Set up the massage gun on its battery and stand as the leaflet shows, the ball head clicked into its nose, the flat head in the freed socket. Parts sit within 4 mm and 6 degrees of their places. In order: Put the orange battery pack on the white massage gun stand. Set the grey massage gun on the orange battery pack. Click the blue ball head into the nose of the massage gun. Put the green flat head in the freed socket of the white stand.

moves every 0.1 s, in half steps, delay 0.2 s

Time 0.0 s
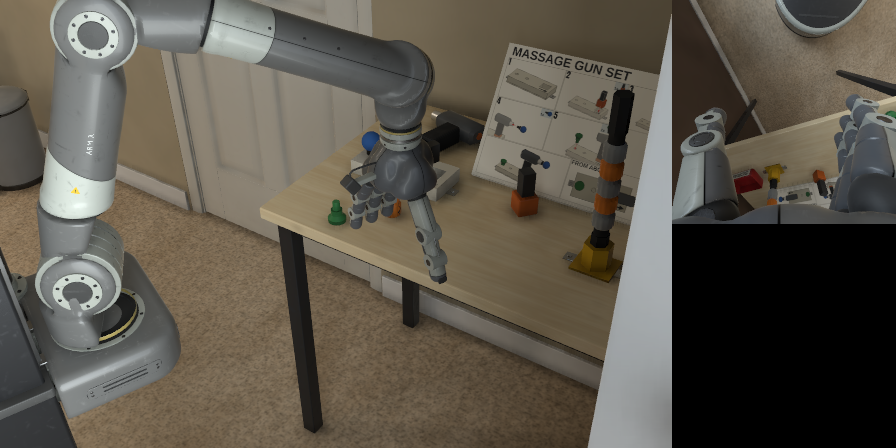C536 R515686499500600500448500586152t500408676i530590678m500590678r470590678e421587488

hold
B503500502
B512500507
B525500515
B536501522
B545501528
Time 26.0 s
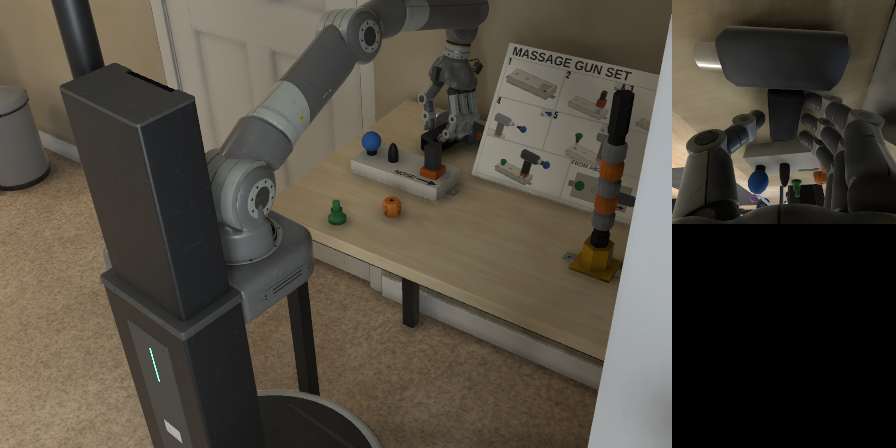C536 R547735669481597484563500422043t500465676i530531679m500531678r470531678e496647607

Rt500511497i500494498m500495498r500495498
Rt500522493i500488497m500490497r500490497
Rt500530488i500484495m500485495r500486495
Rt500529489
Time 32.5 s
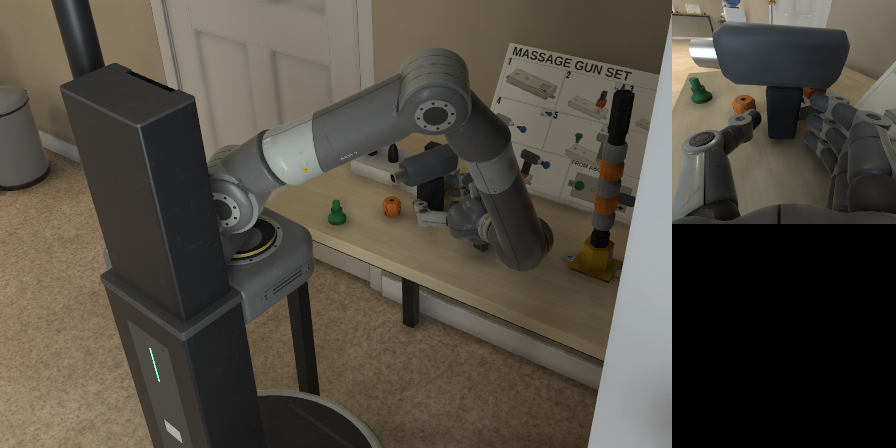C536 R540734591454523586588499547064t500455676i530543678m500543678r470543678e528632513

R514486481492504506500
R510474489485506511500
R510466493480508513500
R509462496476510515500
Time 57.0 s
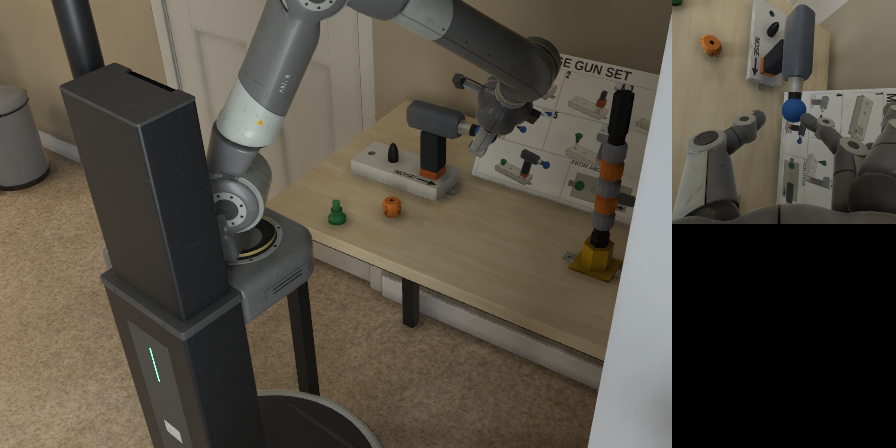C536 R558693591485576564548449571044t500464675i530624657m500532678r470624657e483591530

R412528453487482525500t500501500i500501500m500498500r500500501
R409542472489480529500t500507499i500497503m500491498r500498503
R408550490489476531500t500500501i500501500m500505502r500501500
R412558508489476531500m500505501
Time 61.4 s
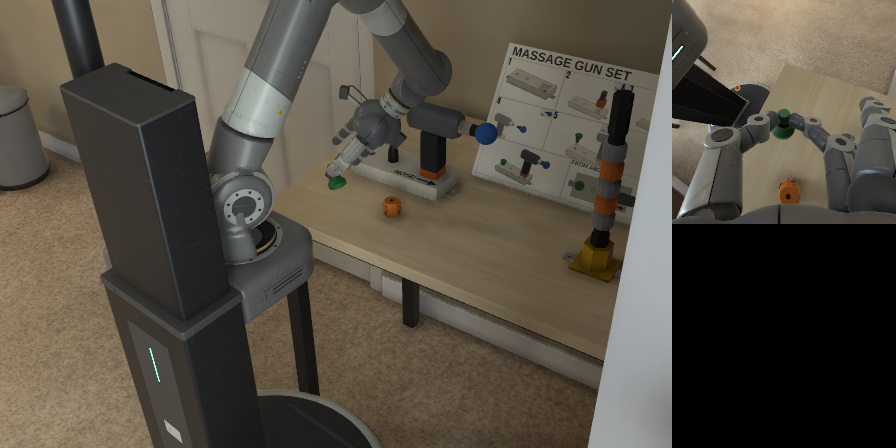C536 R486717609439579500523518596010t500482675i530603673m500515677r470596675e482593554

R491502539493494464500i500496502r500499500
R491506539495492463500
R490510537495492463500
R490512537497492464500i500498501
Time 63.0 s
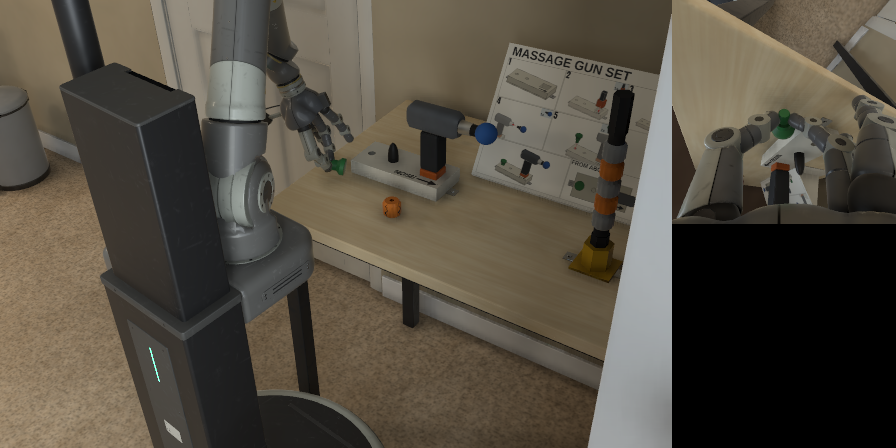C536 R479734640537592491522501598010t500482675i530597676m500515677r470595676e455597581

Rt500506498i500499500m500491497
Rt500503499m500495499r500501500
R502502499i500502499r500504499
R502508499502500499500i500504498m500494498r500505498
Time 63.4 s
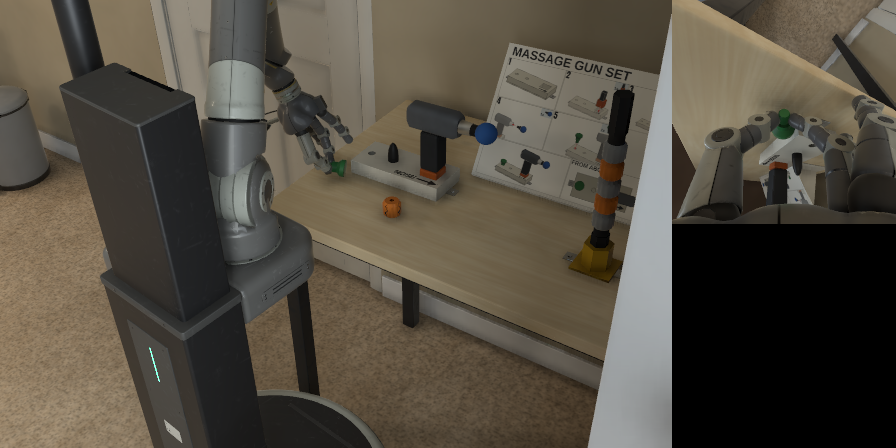C536 R479735640540591491521500598010t500482676i530596676m500516678r470595676e455597581

R502512499t500503499m500495498
Rt500501500i500499500m500498500r500499500
Rt500499500i500497501m500501500r500497501
Rt500498500m500502500r500497501
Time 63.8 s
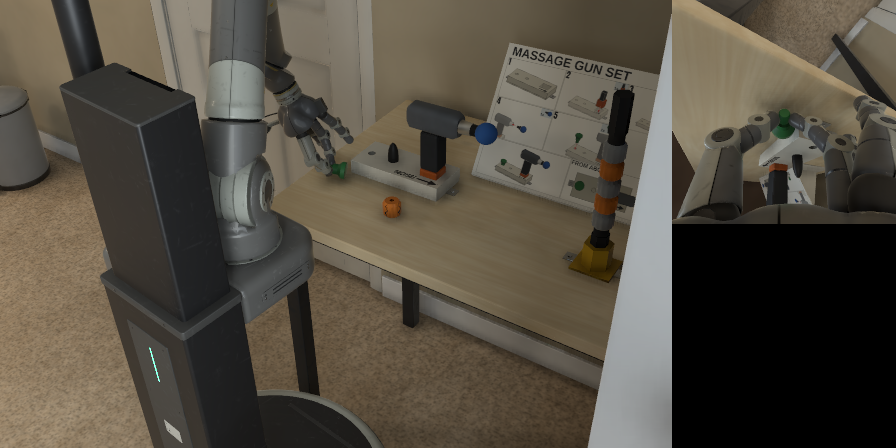C536 R480737640540591492521499598011t500482676i530599674m500516678r470599674e455598582

Rt500496500i500499501m500503500
Rt500495500m500504500
Rt500493500i500513493m500507500r500513493
Rt500494500i500517490r500520488
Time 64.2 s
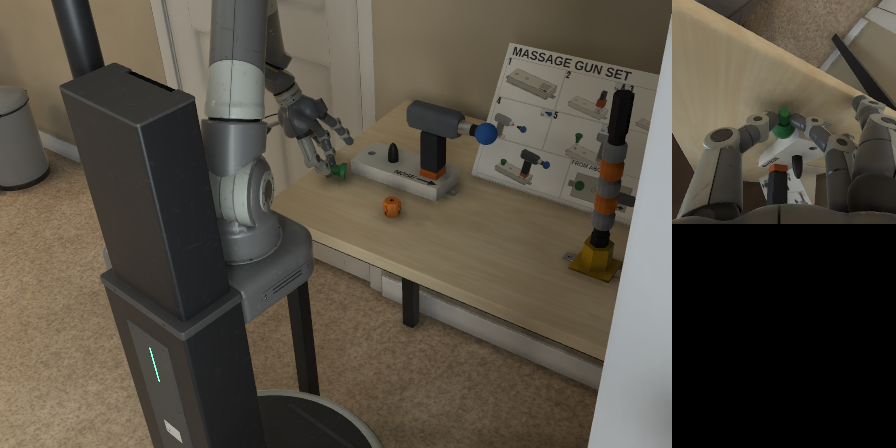C536 R480737640540591492521499598016t500479676i530596676m500519678r470596675e455598582

Ri500520487
Ri500515489r500513491
Ri500511491r500508494
R498494501t500493500i500507494m500507500r500507495
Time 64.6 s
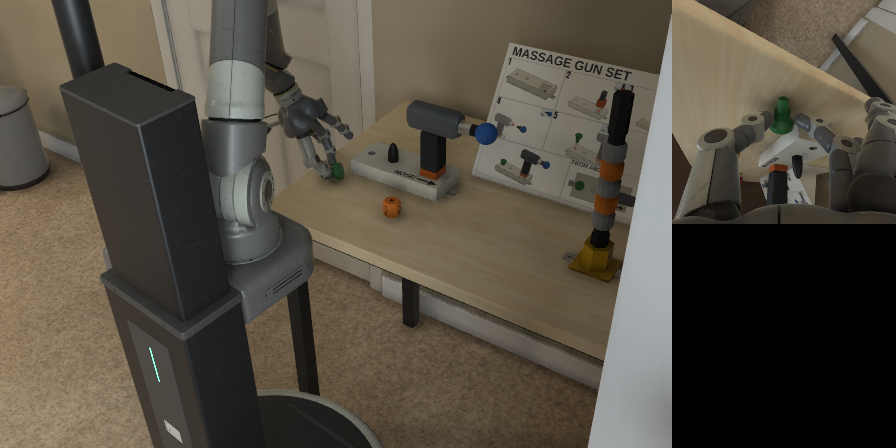C536 R480737640540591492521499598028t500473676i530615665m500525678r470614665e455598582

R494482501499500503500t500487500m500513500r500505496
R492476501500500504500t500488500r500504497
R496480502502500510500i500501499
R502486499503500516500
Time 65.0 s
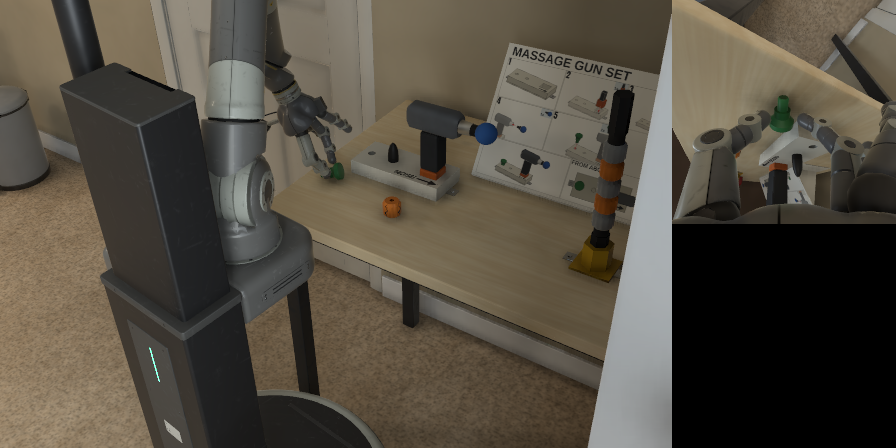C536 R479734640539592492521500598045t500465676i530624657m500534679r470623658e455596580

R507488497501502523500
R512488497502502530500
R516488497506500534500
R520492496507500536500
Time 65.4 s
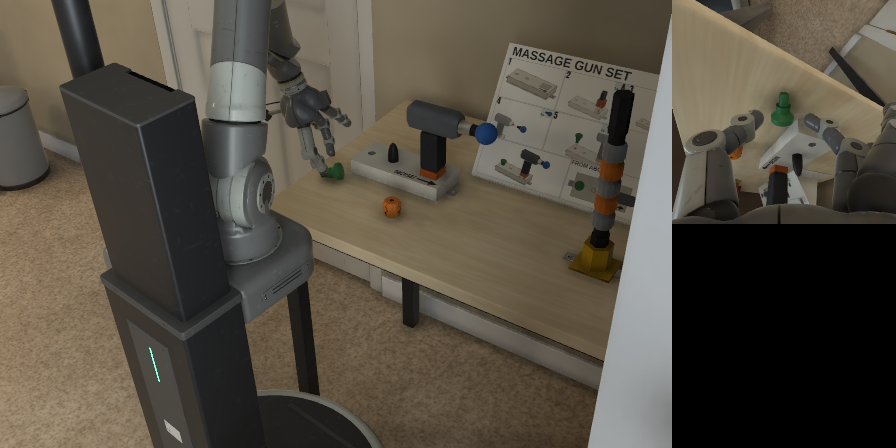C536 R479731640526596493522501598055t500460676i530624657m500538678r470625657e460594574

R525496493507502536500
R528502494509502535500
R526506495510502533500
R522508495507500527500
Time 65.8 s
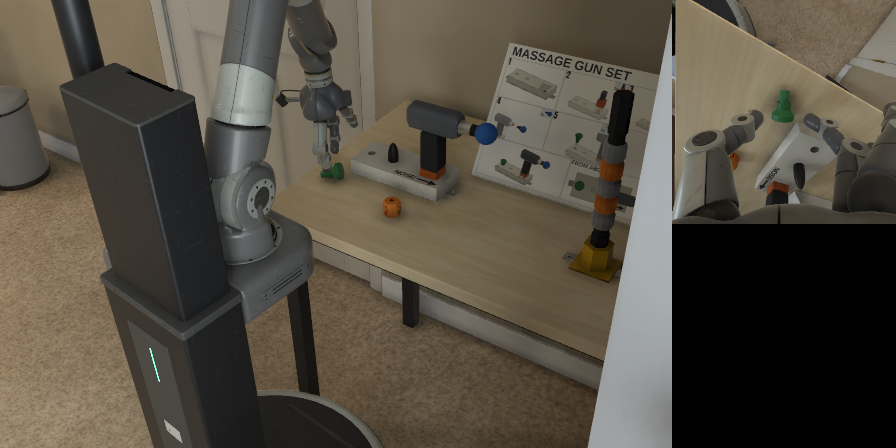C536 R483730639500600498521502598055t500460676i530624657m500538678r470625657e471594568

R516508497506500519500
R508504499505500511500
hold
hold
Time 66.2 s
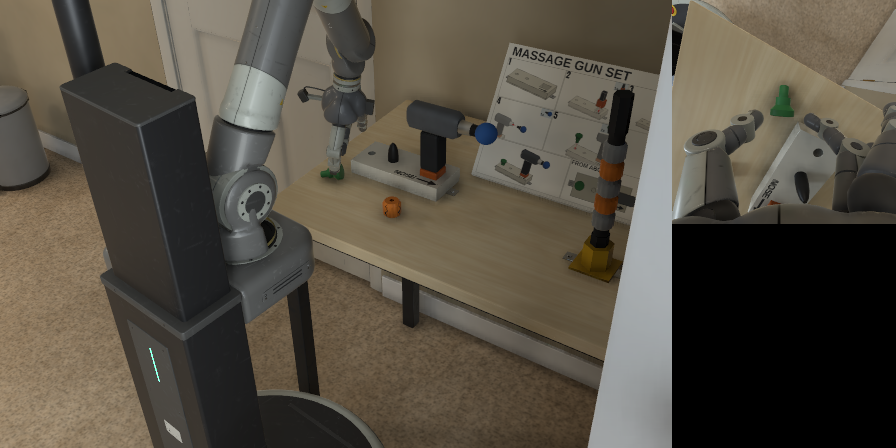C536 R487731638483598503521500598055t500460676i530624657m500538678r470625657e479596566

hold
hold
R501516497500504500500
R500532496t500505500m500495500
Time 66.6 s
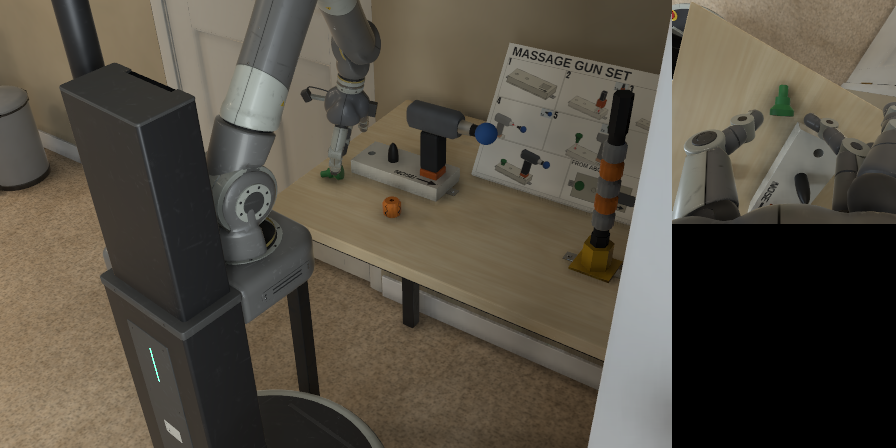C536 R487731638482598504521500598055t500460676i530624657m500538678r470625657e479596566

R498534496501502502500t500512500m500487500
R497528497t500502500m500498500
R499516498502502499500t500505499i500498502m500493498r500498502
R500506500t500504500i500501500m500495500r500500499
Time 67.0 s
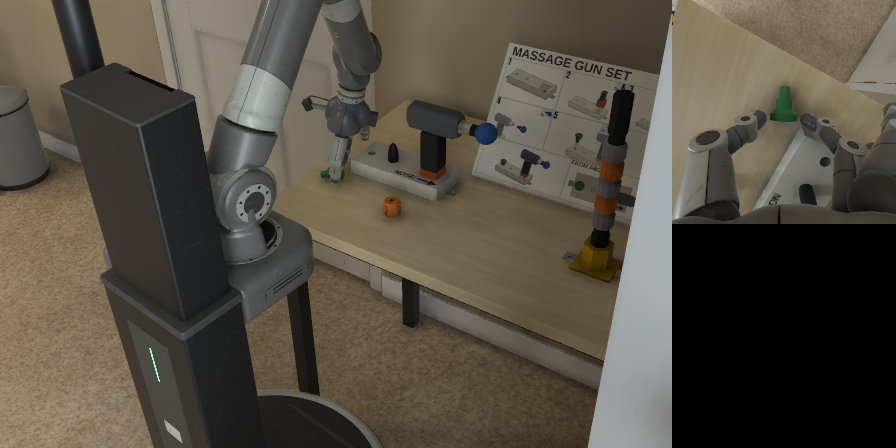C536 R486738638481598504523500597040t500466676i530624657m500530679r470625657e482598569

Rt500505500i500501500m500495500r500500499
Rt500501500m500501500r500501499
Rt500503499i500498501m500495498r500500501
Rt500506498i500495504m500488496r500496503
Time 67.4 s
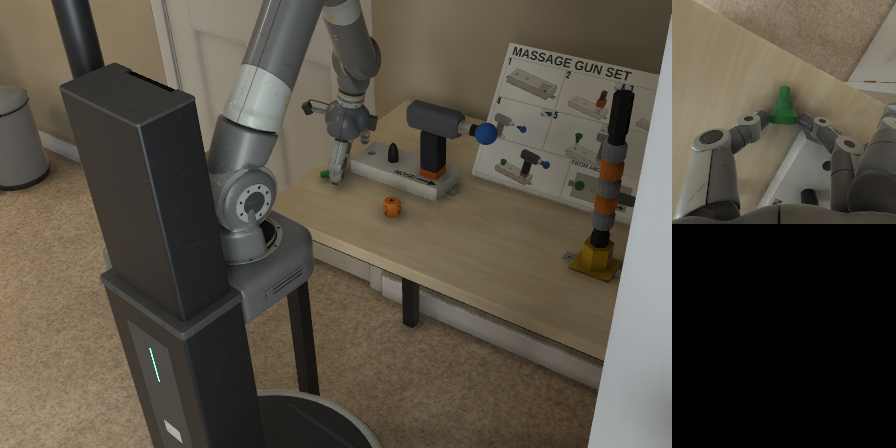C536 R486739638481598505524499597037t500468676i530625657m500529678r470624657e482598569

Rt500509497i500492506m500484495r500493506
Ri500493506m500486496r500492506
R500496500t500509498i500495504m500486496r500492506
R500482500i500497502r500492506
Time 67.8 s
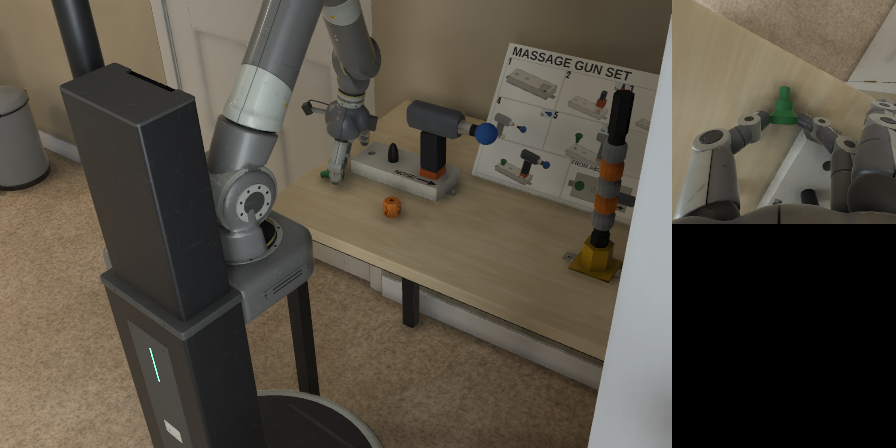C536 R486739638482598505524500597034t500469675i530612667m500527677r470617663e482598569

R500466500499500498500i500497502r500492505
R501462502497500493500r500492505
R500466504494500485500i500497502r500492505
R502472506492500477500r500492505
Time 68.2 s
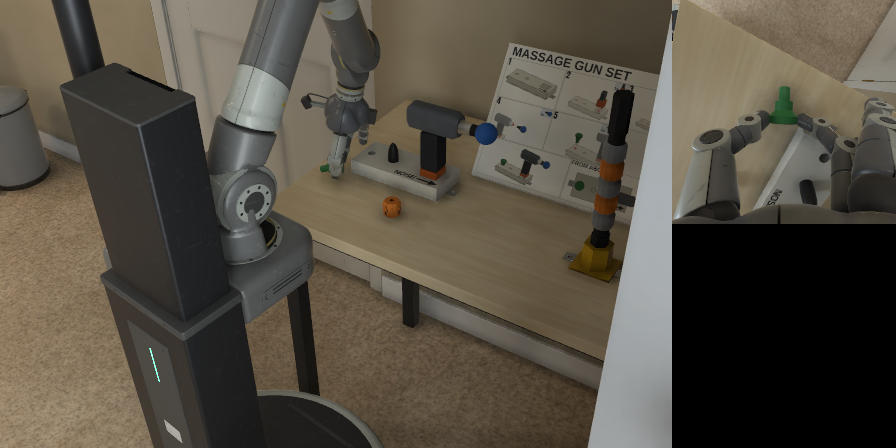C536 R487732638486599504524500597034t500469676i530609669m500527677r470607670e478596567

R502474506490500472500r500492504
R502476506491500469500r500492504
R503478507490500467500
R503480507489498465500
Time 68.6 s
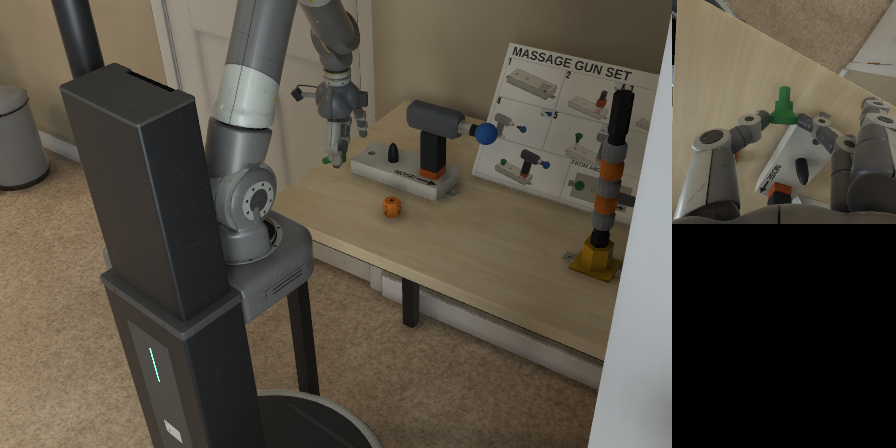C536 R488727639503600498524501597034t500469676i530607671m500527677r470598674e468593567

R504480509489496465500
R504482509489496465500
R506484508491496465500
R508484509490494463500
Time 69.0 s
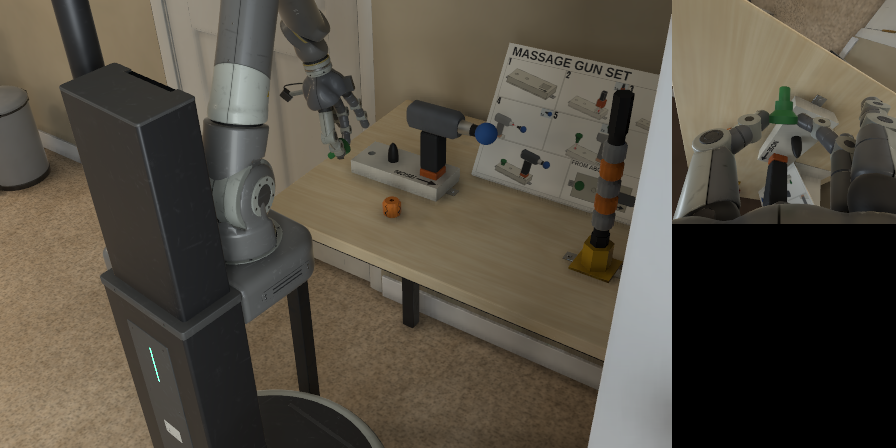C536 R489722640528595491523502597034t500469676i530607671m500527677r470596676e460593571

R509486511490494463500
R510488513493494464500
R513490514493494464500
R518492516493494464500
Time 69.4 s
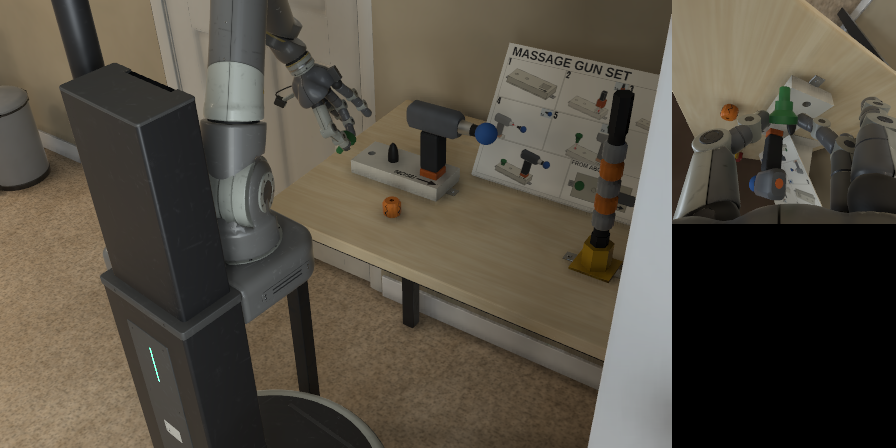C536 R492719643553584487520502598034t500469676i530607671m500527677r470596676e454595578

R521496519493494464500
R526506519496494465500
R528514520496494465500
R526518519496496467500
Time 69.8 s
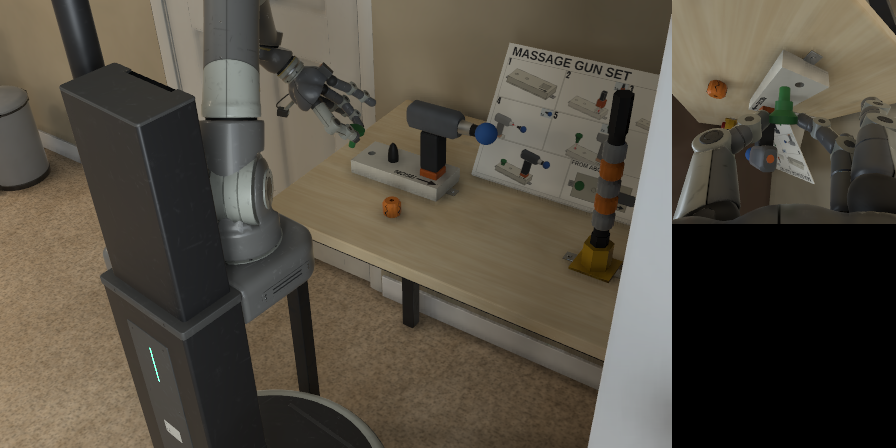C536 R497717647573567487517501599034t500469676i530607671m500527677r470596676e449600587

R520518515498496470500
R516516511498496479500
R511512506498498486500
R505508502
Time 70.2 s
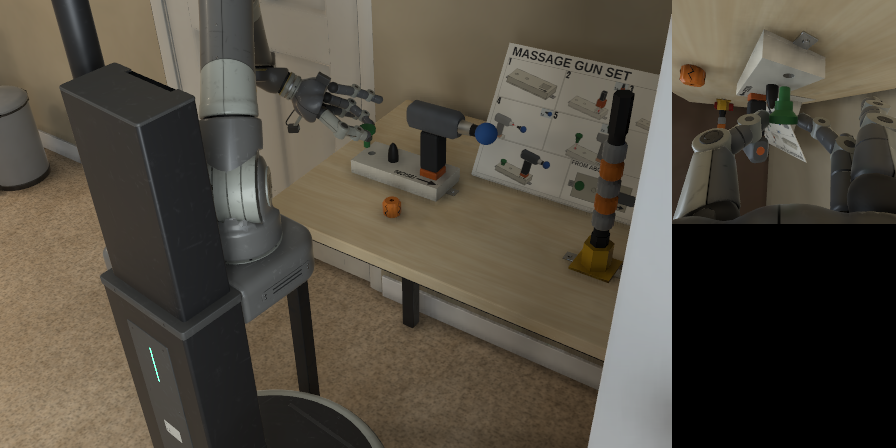C536 R502721650586550487514500599034t500469676i530607671m500527677r470596676e444609597

hold
R500500500500498500500
hold
R500502500
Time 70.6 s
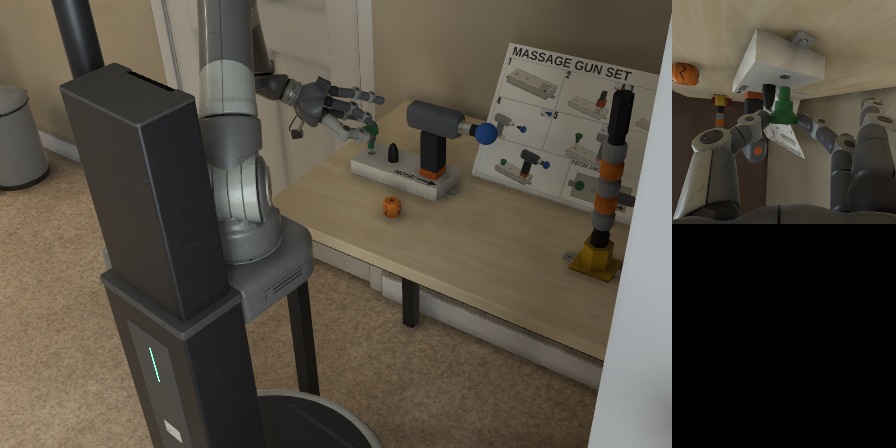C536 R503721651587547488514500599034t500469676i530607671m500527677r470596676e443610599

R502510499499500503500
R504518500e516506506
R504520500499500503500e514508507
R504520498
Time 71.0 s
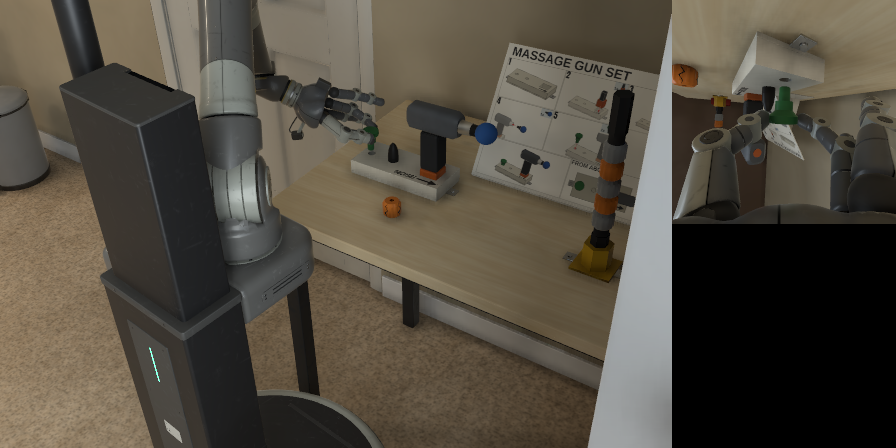C536 R503724651587548488514501599034t500469676i530607671m500527677r470596676e444611600

R500520500501500502500
R500518500
R500518500
R500516500
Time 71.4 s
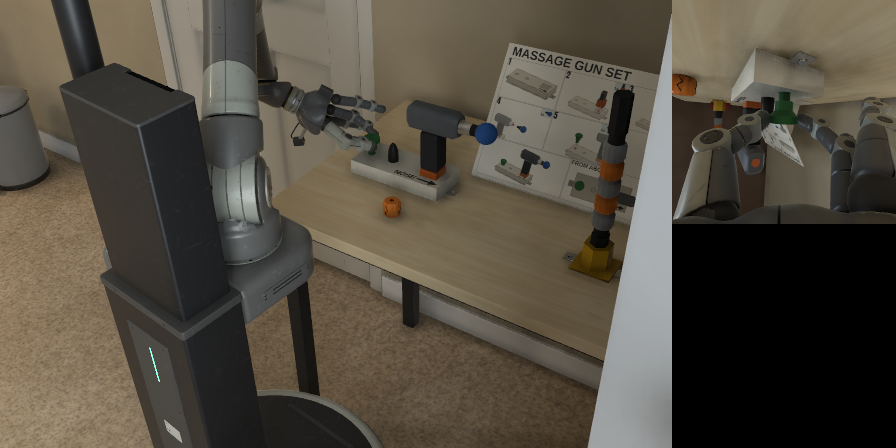C536 R503728651586549488514501599034t500469676i530607671m500527677r470596676e445614602

R500510500
hold
hold
R500500500t500505499m500493498
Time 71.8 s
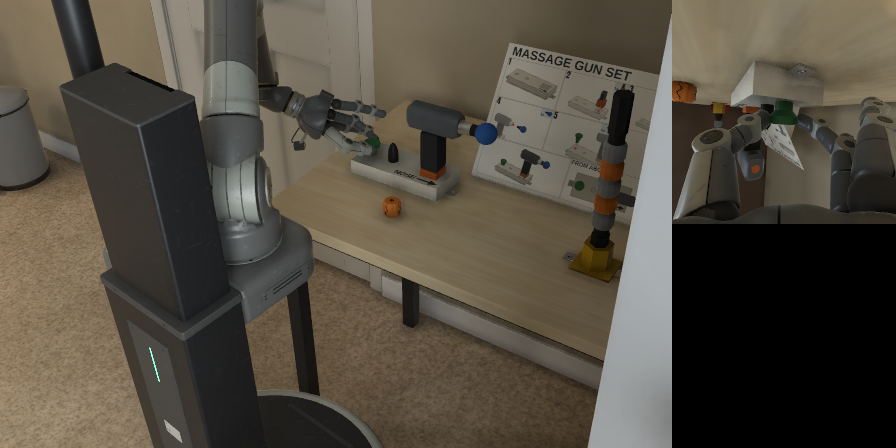C536 R503730651586549488514501599034t500469676i530607671m500527677r470596676e445615603

Rt500499500m500499500
Rt500498500m500501500
Rt500497500m500502500
Rt500496500m500504500
R502498499t500496500i500505497m500505500r500508496
Ri500510493r500517491
R498498501t500497500i500513490m500505500r500517490
R486492502t500489500i500511491m500512500r500516489
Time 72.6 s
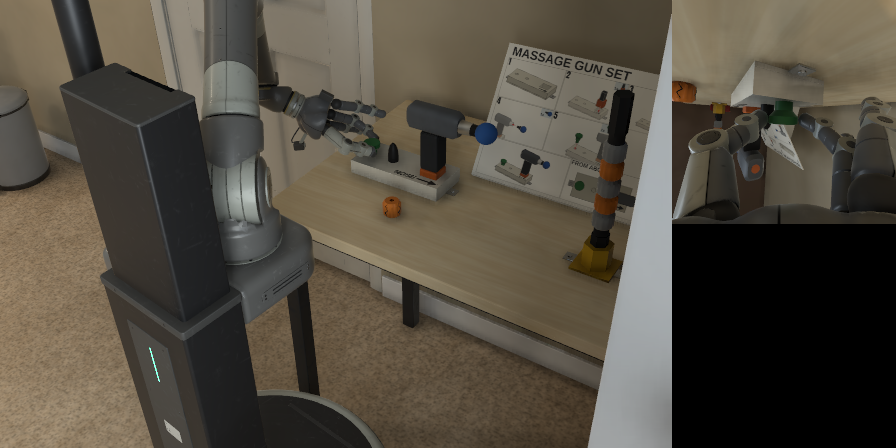C536 R504730651586549488514501599044t500464676i530609670m500532678r470600674e445615603

R471484504t500482500i500508493m500519500r500513490
R465478504t500475500i500509492m500524500r500510492
R466472506t500473500m500526500
R469460505502502499500t500479500i500505496m500519500
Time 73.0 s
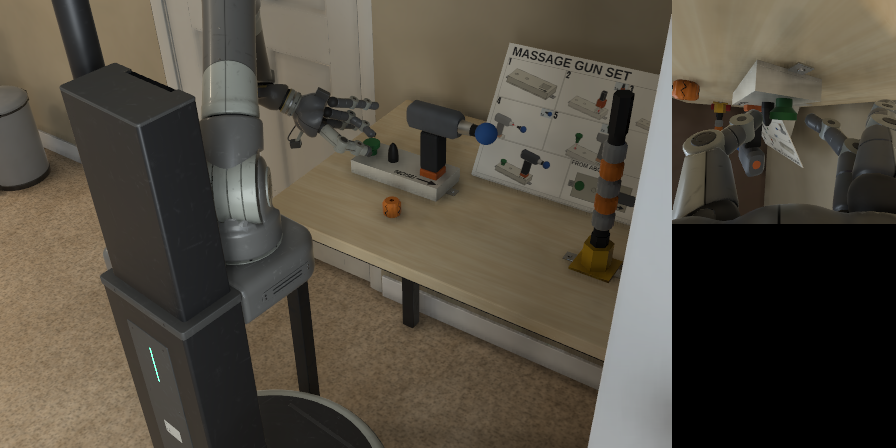C536 R499728651586549488514501599072t500452676i530619662m500547678r470620661e443613602

R471448504503504497500i500504496r500502499
R477438503501502497500i500502498
R486438502498498501500
R491448500496498502500m500501500
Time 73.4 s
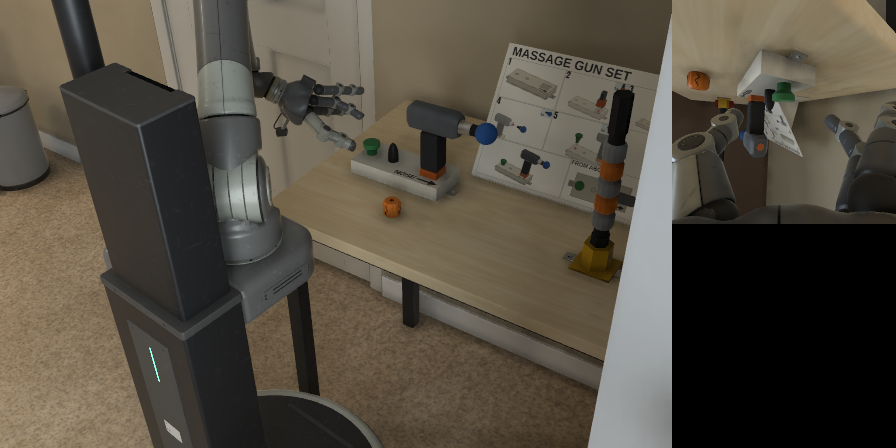C536 R492718653587548488515499599117t500429676i530624657m500569678r470625657e440608596

R495464498
R498484501
hold
hold
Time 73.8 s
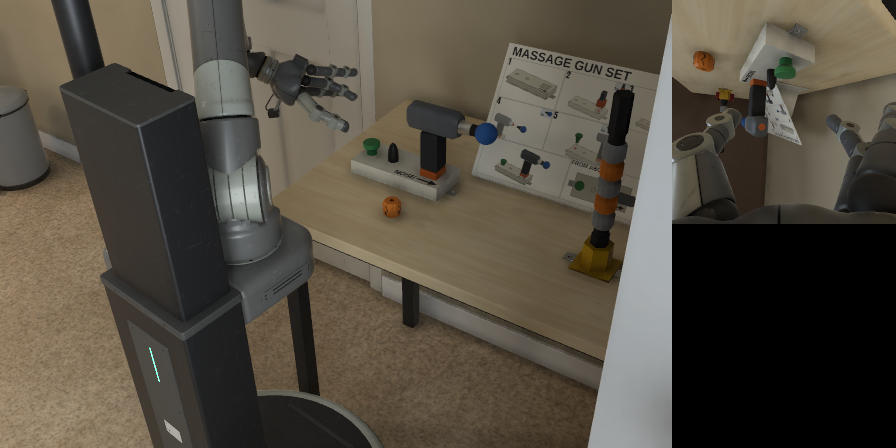C536 R490708653586549488513501599119t500428676i530625657m500570678r470624658e439604591

R500500500
hold
hold
hold
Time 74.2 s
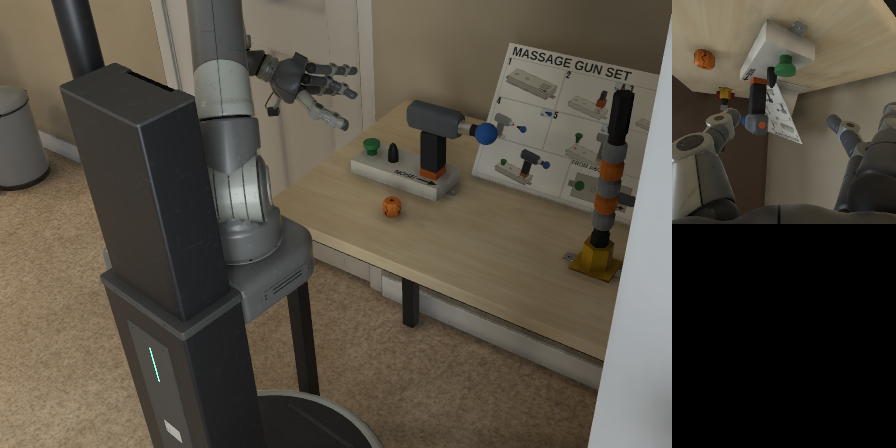C536 R490708653586549488514501599119t500428676i530625657m500570678r470624658e439604592

hold
hold
hold
hold
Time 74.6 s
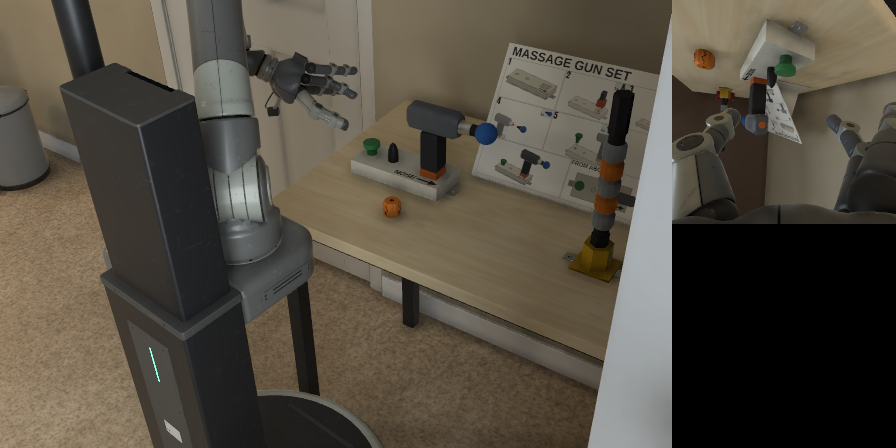C536 R490708653586549488514501599119t500428676i530625657m500570678r470624658e439604592

hold
hold
hold
hold
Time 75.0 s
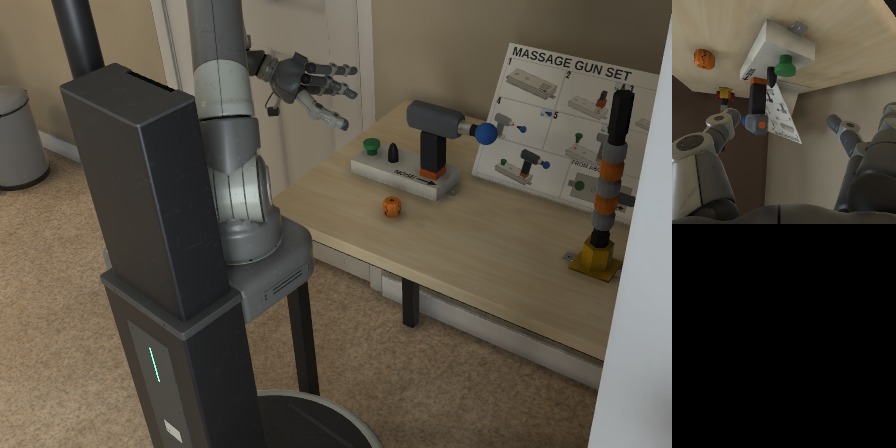C536 R490708653586549488514501599119t500428676i530625657m500570678r470624658e439604592

done
